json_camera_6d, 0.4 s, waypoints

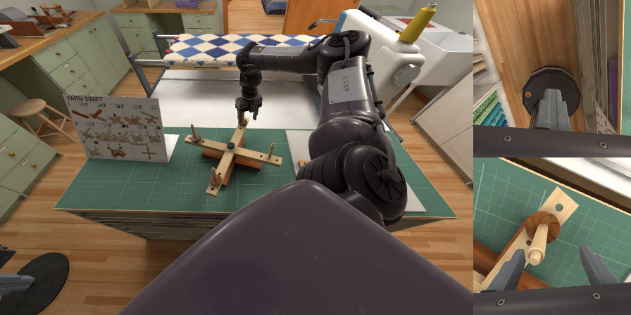R 53 -184 768, -1 58 82, 90 -35 26, 70. L -420 245 307, 0 58 81, 27 -78 56, 0. Base. Head -44 54. Camera 656, 0 -58 -81
{"right": {"position": [0.053, -0.184, 0.768], "rotation": [-0.436, -0.736, 0.519, 0.900, -0.352, 0.257], "gripper": 0.070}, "left": {"position": [-0.420, 0.245, 0.307], "rotation": [-0.962, -0.226, 0.156, 0.275, -0.780, 0.562], "gripper": 0.000}, "base": [0.000, 0.000, 0.000], "head": [-0.764, 0.943]}

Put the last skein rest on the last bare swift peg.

{"right": {"position": [0.074, -0.171, 0.751], "rotation": [-0.435, -0.732, 0.524, 0.900, -0.352, 0.257], "gripper": 0.070}, "left": {"position": [-0.419, 0.245, 0.307], "rotation": [-0.962, -0.226, 0.155, 0.275, -0.780, 0.563], "gripper": 0.000}, "base": [0.000, 0.000, 0.000], "head": [-0.763, 0.943]}
